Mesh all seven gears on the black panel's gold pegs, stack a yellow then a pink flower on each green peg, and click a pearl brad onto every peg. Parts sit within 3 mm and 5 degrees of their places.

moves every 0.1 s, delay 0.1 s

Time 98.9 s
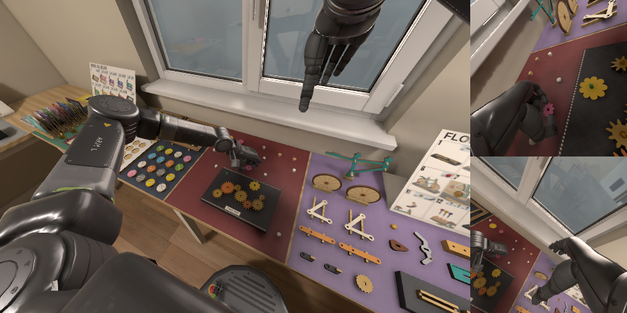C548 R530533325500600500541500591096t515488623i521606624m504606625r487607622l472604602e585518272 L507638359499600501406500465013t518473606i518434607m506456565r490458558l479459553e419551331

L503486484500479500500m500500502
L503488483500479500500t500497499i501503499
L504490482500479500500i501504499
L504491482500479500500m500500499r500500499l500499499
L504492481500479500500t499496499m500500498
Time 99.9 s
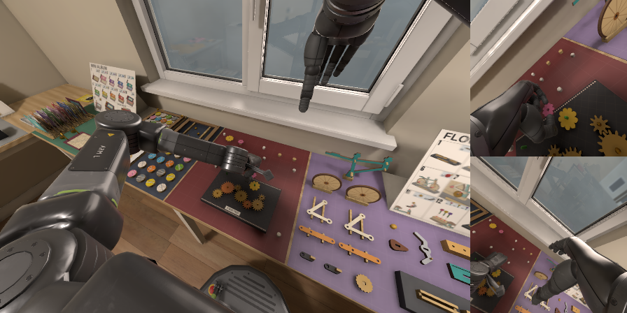C548 R530533325500600500541500591096t515488623i521606624m504606625r487607622l472604602e585518272 L510630342500600500452500412013t517473606i517434608m506455565r490458558l479459553e424560331

L503500482500479500500
L503500486500481500500
L502502490500484501500
L501502495500489501500t500497499r500499500
L500502498500493500500t500498499i501503499m500501501r500500501
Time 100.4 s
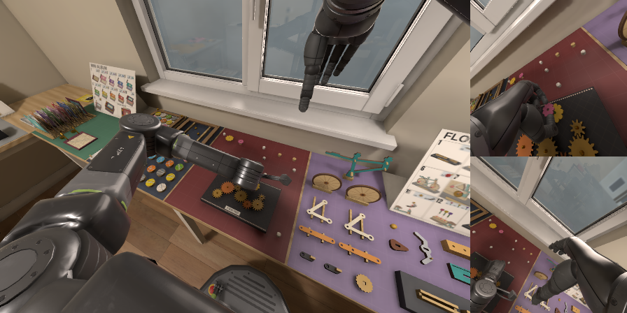C548 R530533325500600500541500591096t515488623i521606624m504606625r487607622l472604602e585518272 L511631335500600500482500402013t517473606i517434608m506455565r490458558l479459553e433565332

L500501499500497500500m500501502l500500501
Lr500501502l500500502
Li500503499m500500502
hold
hold
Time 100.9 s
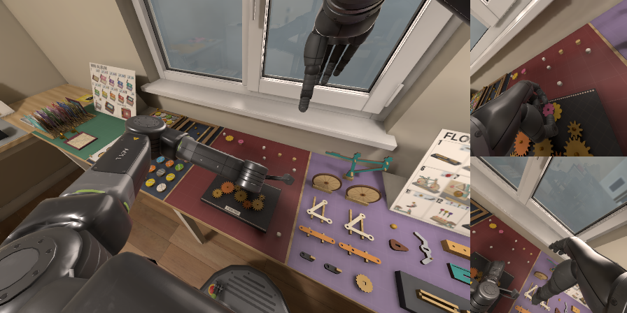C548 R530533325500600500541500591096t515488623i521606624m504606625r487607622l472604602e585518272 L511631335500600500486500401013t517473606i518434608m506456567r490459560l478459554e434566332

L500500499500501497500
L499501499500501495500
L499502499500501495500
L499502500
L500503499
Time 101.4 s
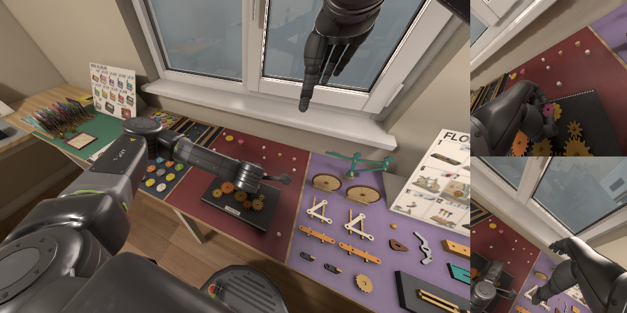C548 R530533325500600500541500591096t515488623i521606624m504606625r487607622l472604602e585518272 L511632335505600499484500401013t517473606i517434608m506456568r490459560l478459554e431567332

L500503499
L501503499e502499500
L501503499
hold
hold
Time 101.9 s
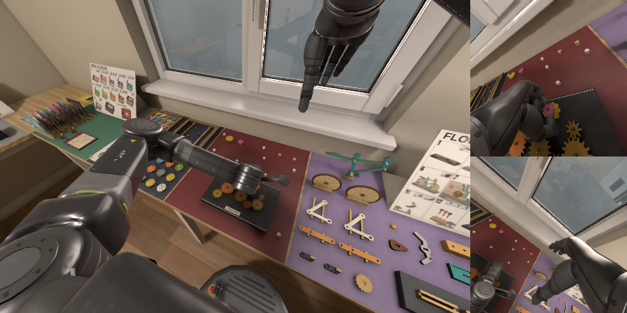C548 R530533325500600500541500591096t515488623i521606624m504606625r487607622l472604602e585519272 L511635335505600500484500401013t517473606i517434608m506456568r490459560l478459554e431567332

L500499499
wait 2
L500501499500501500500
L500504499
L500505499500501500500
L500503499
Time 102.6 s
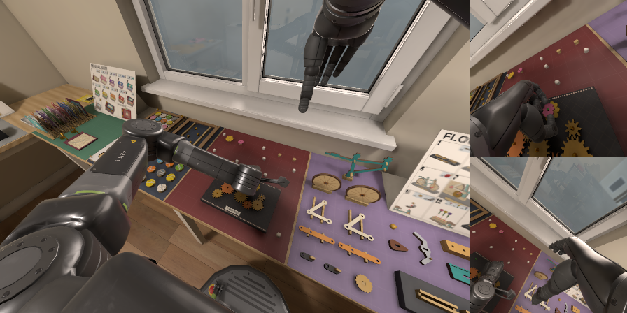C548 R530533325500600500541500591096t515488623i521606624m504606625r487607622l472604602e585519272 L511636335505600499483500401013t517473606i517434608m506456568r490459560l478459554e431568332

L500501499
hold
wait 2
Lt499499500i500502500
Lt499500500i500501500
Lt500501500i500499500
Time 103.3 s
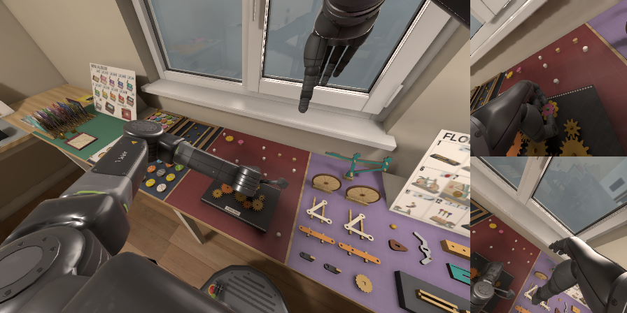C548 R530533325500600500541500591096t515488623i521606624m504606625r487607622l472604602e585519272 L511637335505600499483500401013t517473607i517434608m506456568r490459560l478459554e431568331

Lt500502500i500498500
Lt500503500i500497500
Lt499506500i499494500m500500502r500500502l500500501
Lt498509500i499490499m500501504l500500502
Lt499508501i499491500m500501505r500500503
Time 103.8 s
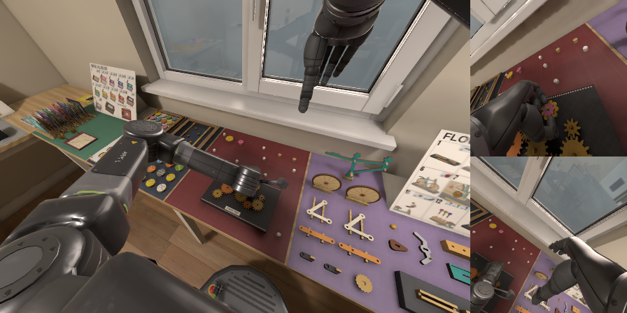C548 R530533325500600500541500591096t515488623i521606624m504606625r487607622l472604602e585519272 L511637335505600499483500401022t516479607i517427608m506456569r490459561l478459555e431568331

Lm500500504l500500502
Lt500502500r500500502
Lm500500502r500500502l500500501
Lm500500501l500500501
L501497499r500500502
L501492499r500501501
L501489499r500501501l501501501
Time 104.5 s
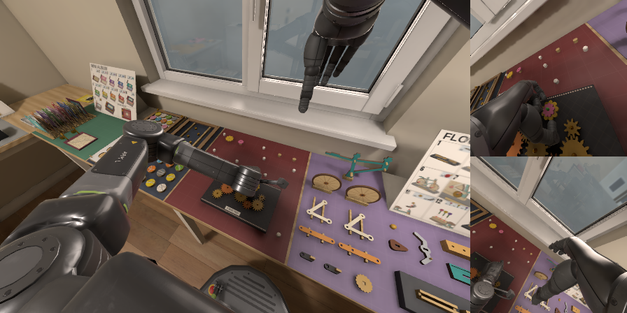C548 R530533325500600500541500591096t515488623i521606624m504606625r487607622l472604602e585519272 L511636335505600499483500401030t516484607i516422608m506457574r490459565l478459558e431568331

L500490500l501502502
L498491505l501501501
L495491514
L490491528500501501500
L486493540e481486498
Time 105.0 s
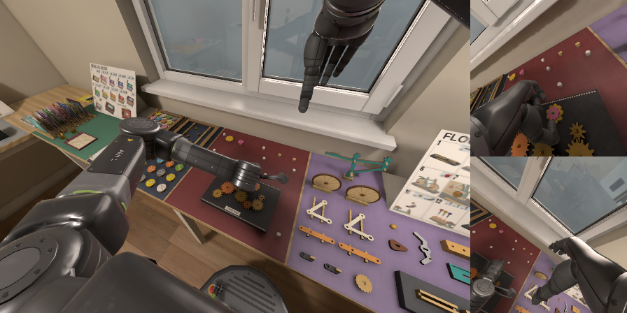C548 R530533325500600500541500591096t515488623i521606624m504606625r487607622l472604602e585519272 L510632339505600499483500401030t516484607i516422608m506457574r490460566l479461559e427565332

L483495548501501501500e479487497
L482496550501501501500e482489497
L482498549e486492497
L482498549500501501500
L483499549
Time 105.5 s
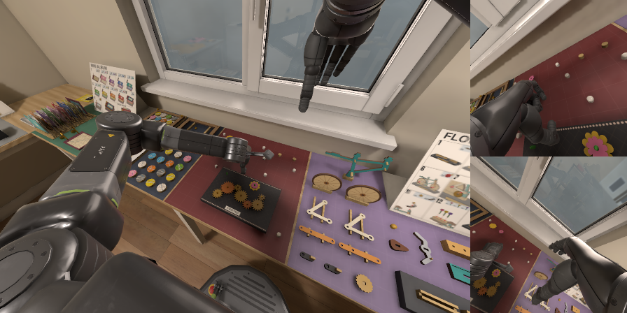C548 R530533325500600500541500591096t515488623i521606624m504606625r487607622l472604602e585518272 L502630363503600499481500402030t516484607i516422608m506457574r490460566l479461559e419559330

L483500550501501501500
L483502549501501501500
L482503550
L483504549501501500500e508499503
L483504550501501501500
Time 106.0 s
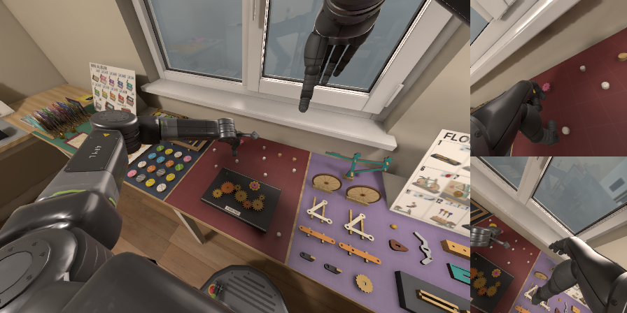C548 R530533325500600500541500591096t515488623i521606624m504606625r487607622l472604602e585518272 L493632388501600499479499402030t516484607i516422608m506457574r490460566l479461559e420559330

L484503547501501501500
L485504542501501501500
L487504534
L491503524501501501500
L496502514
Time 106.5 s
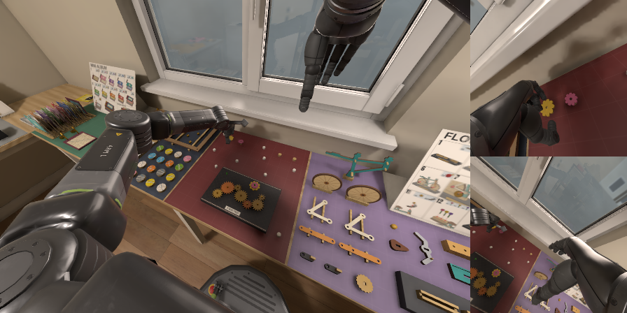C548 R530533325500600500541500591096t515488623i521606624m504606625r487607622l472604602e585518272 L486634409500600499478500403030t516484607i516422608m506457574r490460566l479461559e427561332

L500502505
L500502500
hold
hold
hold
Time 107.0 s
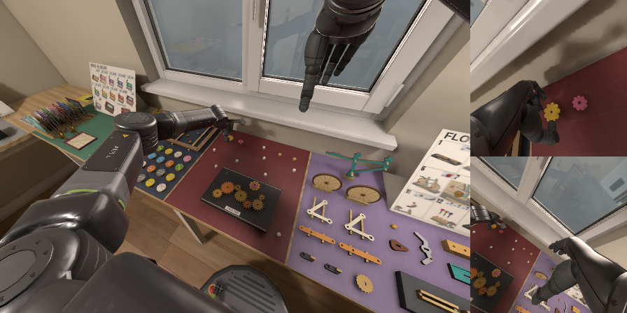C548 R530533325500600500541500591096t515488623i521606624m504606625r487607622l472604602e585518272 L485636412500600500477500403030t516484607i516422608m506457574r490460566l479461559e429562332

L500504498
L500509498500500499500
L501510498
L501507499
hold
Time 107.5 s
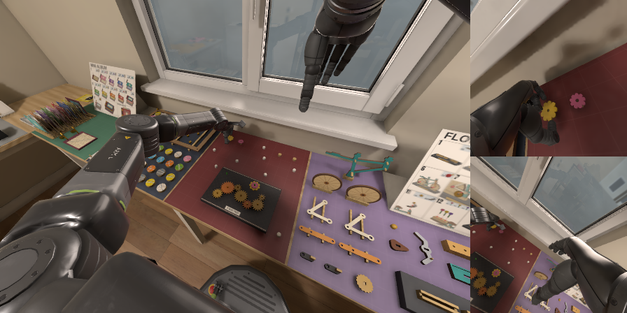C548 R530533325500600500541500591096t515488623i521606624m504606625r487607622l472604602e585518272 L485639411501600500477500403030t516484607i516422608m506457574r490460566l479461559e429564332

hold
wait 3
Lt501495500i500505500
hold
hold
Lt501497500i501504500
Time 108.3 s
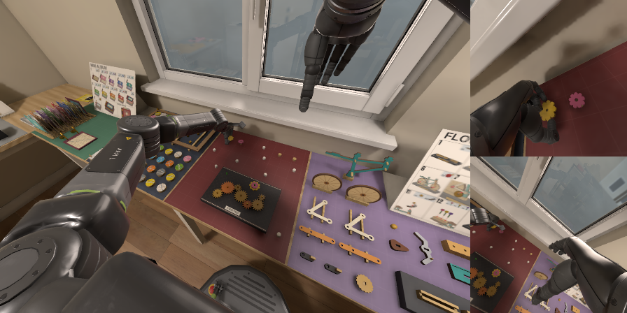C548 R530533325500600500541500591096t515488623i521606624m504606625r487607622l472604602e585518272 L485640411501600500477500403025t516481607i516425608m506457574r490460566l479461559e430565332

hold
Lt499502499i500501499
Lt499500499i500502499m500500498r500500498l500500499
Lm500500497r500500497l500500497
Lt500498500m500500497
Lm500500497r500500497
